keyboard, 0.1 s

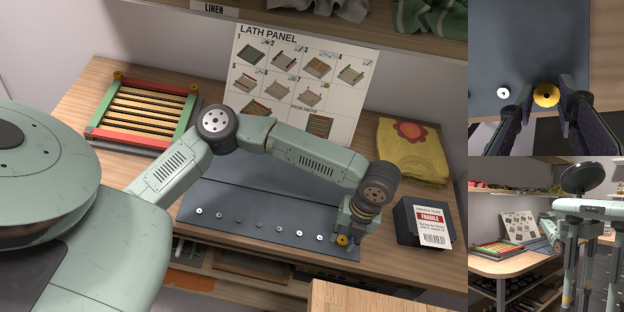R 344 844 438, 0 100 0, 95 0 -30, 28. Base. Camera 1682, 6 77 63, 100 -8 0

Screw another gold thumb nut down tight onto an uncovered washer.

> r8 x9
